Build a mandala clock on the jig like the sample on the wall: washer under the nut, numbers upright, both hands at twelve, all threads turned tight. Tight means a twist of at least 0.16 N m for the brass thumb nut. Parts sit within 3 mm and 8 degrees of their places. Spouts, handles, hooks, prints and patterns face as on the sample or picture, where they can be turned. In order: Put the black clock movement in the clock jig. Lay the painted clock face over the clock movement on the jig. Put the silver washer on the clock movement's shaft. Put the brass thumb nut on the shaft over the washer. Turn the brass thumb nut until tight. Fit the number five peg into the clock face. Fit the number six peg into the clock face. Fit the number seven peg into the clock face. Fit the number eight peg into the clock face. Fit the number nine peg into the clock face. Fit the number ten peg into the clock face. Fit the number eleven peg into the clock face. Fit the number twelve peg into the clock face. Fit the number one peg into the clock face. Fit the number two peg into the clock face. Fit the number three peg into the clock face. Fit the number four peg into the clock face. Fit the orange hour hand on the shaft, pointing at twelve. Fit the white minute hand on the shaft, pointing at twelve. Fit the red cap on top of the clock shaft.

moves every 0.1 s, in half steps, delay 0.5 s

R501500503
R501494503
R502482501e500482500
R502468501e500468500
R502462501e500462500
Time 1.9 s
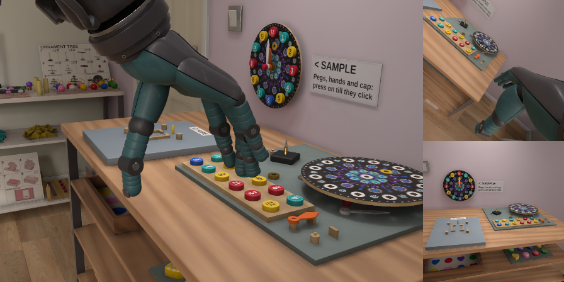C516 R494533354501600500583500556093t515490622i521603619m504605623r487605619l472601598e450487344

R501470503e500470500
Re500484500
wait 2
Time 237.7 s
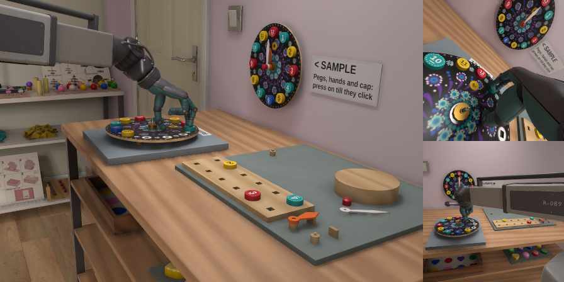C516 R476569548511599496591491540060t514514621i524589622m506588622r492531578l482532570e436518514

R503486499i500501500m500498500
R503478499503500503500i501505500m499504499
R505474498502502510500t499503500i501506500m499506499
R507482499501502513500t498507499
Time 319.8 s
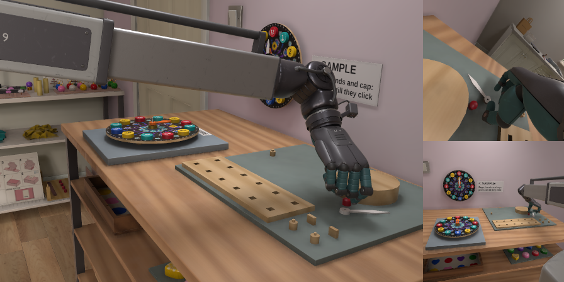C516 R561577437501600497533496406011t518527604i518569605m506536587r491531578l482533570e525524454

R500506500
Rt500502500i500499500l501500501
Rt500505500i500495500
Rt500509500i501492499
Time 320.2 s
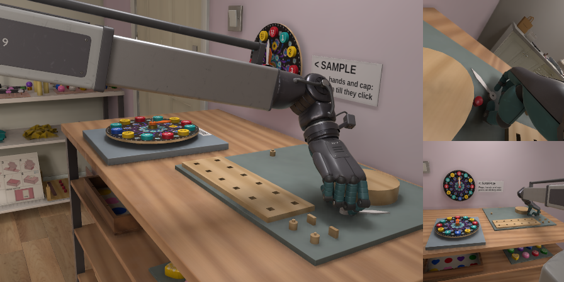C516 R561582437501600497533496406011t518527604i518569605m506536587r491531578l482533570e524529455

Ri500495500
Rt500502499i500498499m500499499r500500498l500500499
Rt501503498i501496498m500498496r500499496l501499496
Rt501505497i501494497
Rm500498496r500499496l502499496
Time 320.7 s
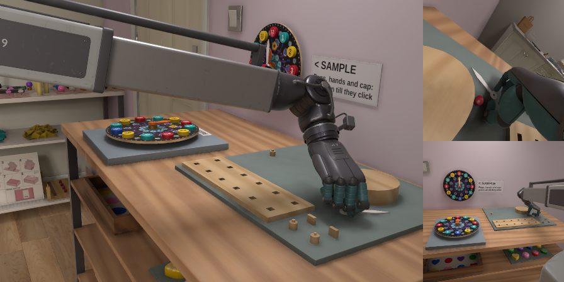C516 R561583437502600497533496406008t518529603i518567605m506536587r491531579l482532570e524530455

Rt501507498i501493498m500498496r500499496l502500496
Rm500498496r500499496
Rt500507498m500499496r500499496l501499496
Rm500499496r500499496l500499496
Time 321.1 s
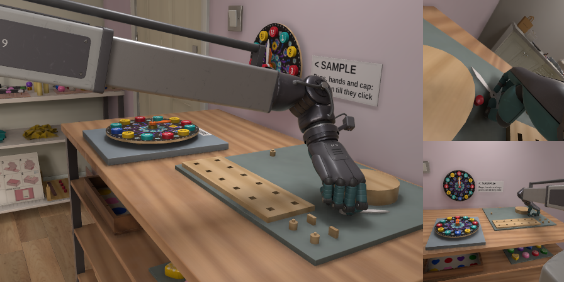C516 R561583437501600497533496406001t518533603i519563603m506535585r491531576l482532568e524530455

R503502499t500508497m500499496r500499496
R503498499m500499496r500499496l500500497
R502490501m500499496r500499496
R499482502t501505497i501497499m500500496r500500496
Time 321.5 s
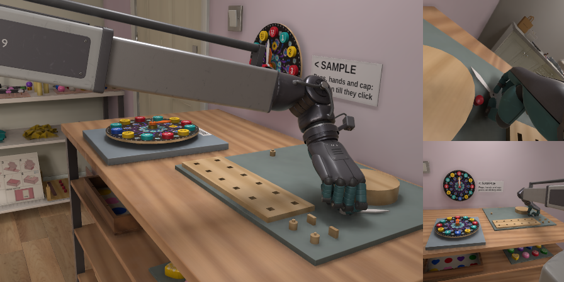C516 R561583437502600497533496406000t518534603i519562603m507533580r491530573l484531563e524530455

R492472510
R480464522500498500500t501506497i501494497l500501501
R462456545499494502500i501493497m500501499r500501498
R444452566500490500500m500500498r500500497l501500500
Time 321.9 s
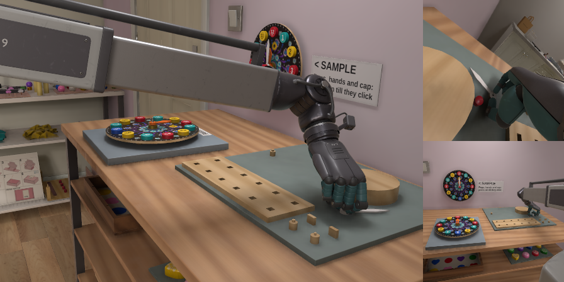C516 R561582437501600497533496406000t517535604i519560603m507532575r491528568l483530559e524530455

R430460579500488500500t500506497i501493496l501500500
R422472587500490500500t500507497i501492495r500500497
R421482590500490500500t500508497
R420486592499488502500i502491495
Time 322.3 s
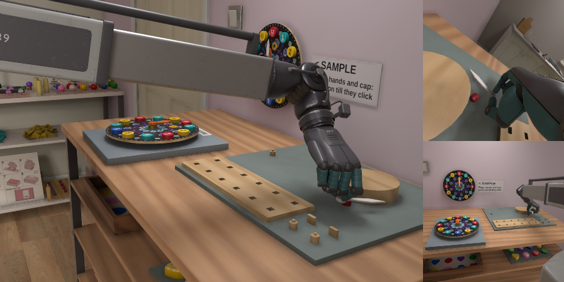C516 R558576441501600497534496406000t518536603i519561604m507532572r492528566l483531557e522525456

R420488592501488503500t501508496
R421488590502490501500
R421488590502490501500
R420488592499488502500
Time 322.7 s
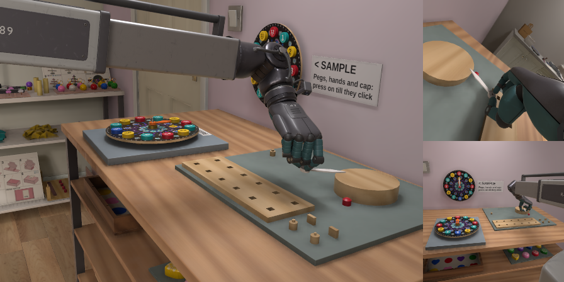C516 R542568458502600497542496409000t518536603i518561605m507532570r492528565l483531557e507517469

R420488592499488502500
R421488590502488501500
R421486590502490501500
R421488590501490503500
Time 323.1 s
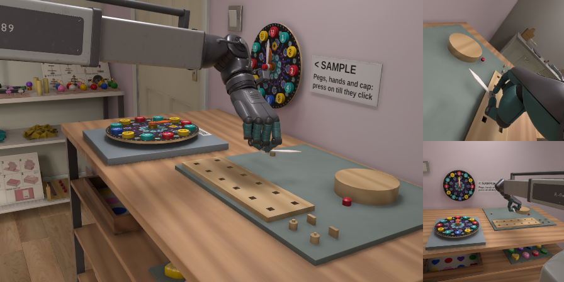C516 R525566477503600497549496413000t518536604i519561605m507532570r492529565l483531557e490515484

R421490590501488503500
R421492590502488501500
R421494590500488500500
R421494590499490502500
